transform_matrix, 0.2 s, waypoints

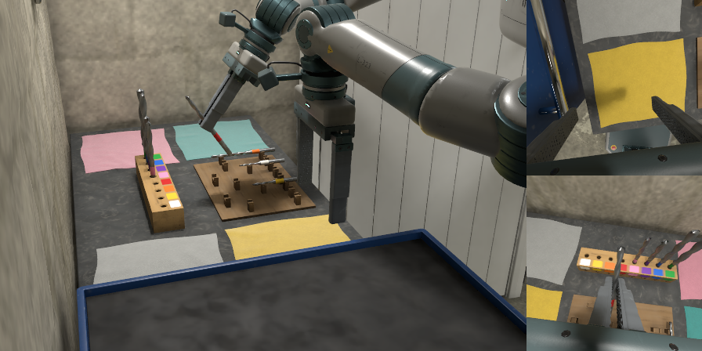R 721 -39 974, 56 14 -82, 25 -97 0, 9. L 531 263 954, 0 0 -100, 25 -97 0, 128. Camera 656 1120 1378, -4 -91 -41, -100 4 -1
right matrix: 0.789 0.250 0.561 0.721 0.204 -0.968 0.144 -0.039 0.579 0.001 -0.815 0.974; gripper: 0.009
left matrix: 0.969 0.249 0.001 0.531 0.249 -0.969 -0.003 0.263 0.000 0.004 -1.000 0.954; gripper: 0.128

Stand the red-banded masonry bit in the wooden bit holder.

right matrix: 0.662 0.250 0.707 0.743 0.171 -0.968 0.183 -0.046 0.730 0.000 -0.684 0.980; gripper: 0.000
left matrix: 0.969 0.248 0.001 0.531 0.248 -0.969 -0.003 0.263 0.000 0.003 -1.000 0.954
